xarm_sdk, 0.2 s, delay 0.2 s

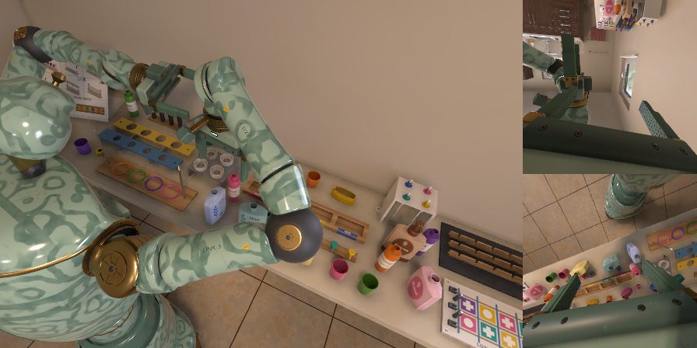R 332 -243 411, 0 0 -100, 0 100 0, 110. L 398 -114 502, 24 -97 -7, 96 23 17, 110. Base. Camera -31 -543 902, 59 32 -74, 55 -83 8
right.set_servo_cartesian([331.8, -243.4, 410.6, 180.0, -0.1, -180.0])
right.set_gripper_position(850)
left.set_servo_cartesian([398.5, -114.0, 501.7, 111.8, 79.6, 35.6])
left.set_gripper_position(850)
base.move(0.0, 0.0, 0.0)

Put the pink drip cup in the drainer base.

right.set_servo_cartesian([331.8, -243.1, 410.9, 180.0, 0.0, -180.0])
left.set_servo_cartesian([348.9, -83.2, 522.1, 88.6, 44.6, -4.9])
